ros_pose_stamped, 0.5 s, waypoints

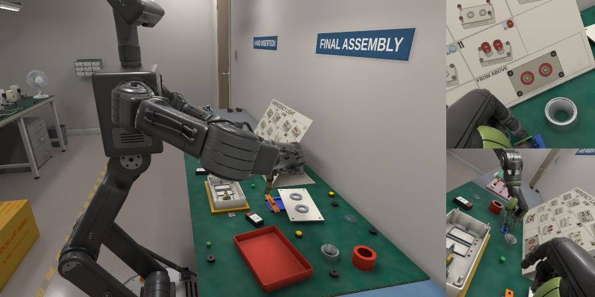R 424 -133 124, -7 30 -95, 15 95 29, 51, tips 15 2 124, 15 92 125, 6 43 74, -10 40 66, -21 39 60. L 422 195 33, -1 -31 -95, -100 1 1, 0, tips 15 -39 124, 16 -56 125, 7 -44 74, -10 -41 66, -22 -39 59. Base. Camera 138 -908 564, 17 91 -37, 98 -19 -1
right_pose: {position: {x: 0.4241, y: -0.1326, z: 0.1237}, orientation: {x: -0.069, y: -0.986, z: -0.148, w: 0.045}}
right_gripper: {position: 0.0509}
right_thumb: {thumb_x: 0.0147, thumb_y: 0.0015, thumb_z: 0.1243}
right_index: {index_x: 0.0149, index_y: 0.0917, index_z: 0.1254}
right_middle: {middle_x: 0.0065, middle_y: 0.0431, middle_z: 0.0739}
right_ring: {ring_x: -0.0097, ring_y: 0.0402, ring_z: 0.0659}
right_little: {little_x: -0.0214, little_y: 0.0389, little_z: 0.0595}
left_pose: {position: {x: 0.4222, y: 0.1954, z: 0.0332}, orientation: {x: 0.694, y: -0.702, z: 0.106, w: 0.115}}
left_gripper: {position: 0.0000}
left_thumb: {thumb_x: 0.0150, thumb_y: -0.0391, thumb_z: 0.1242}
left_index: {index_x: 0.0161, index_y: -0.0556, index_z: 0.1254}
left_middle: {middle_x: 0.0066, middle_y: -0.0435, middle_z: 0.0738}
left_ring: {ring_x: -0.0095, ring_y: -0.0406, ring_z: 0.0657}
left_little: {little_x: -0.0216, little_y: -0.0392, little_z: 0.0592}
base: {forward: 0.0000, left: 0.0000, turn_left: 0.000}

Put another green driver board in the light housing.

right_pose: {position: {x: 0.4241, y: -0.1325, z: 0.1237}, orientation: {x: -0.069, y: -0.986, z: -0.148, w: 0.045}}
right_gripper: {position: 0.0508}
right_thumb: {thumb_x: 0.0147, thumb_y: 0.0016, thumb_z: 0.1243}
right_index: {index_x: 0.0149, index_y: 0.0919, index_z: 0.1254}
right_middle: {middle_x: 0.0064, middle_y: 0.0434, middle_z: 0.0732}
right_ring: {ring_x: -0.0098, ring_y: 0.0402, ring_z: 0.0657}
right_little: {little_x: -0.0213, little_y: 0.0390, little_z: 0.0595}
left_pose: {position: {x: 0.4221, y: 0.1952, z: 0.0558}, orientation: {x: 0.694, y: -0.702, z: 0.106, w: 0.115}}
left_thumb: {thumb_x: 0.0160, thumb_y: -0.0501, thumb_z: 0.1207}
left_index: {index_x: 0.0184, index_y: -0.0442, index_z: 0.1218}
left_middle: {middle_x: 0.0065, middle_y: -0.0435, middle_z: 0.0708}
left_ring: {ring_x: -0.0095, ring_y: -0.0406, ring_z: 0.0627}
left_little: {little_x: -0.0206, little_y: -0.0392, little_z: 0.0562}
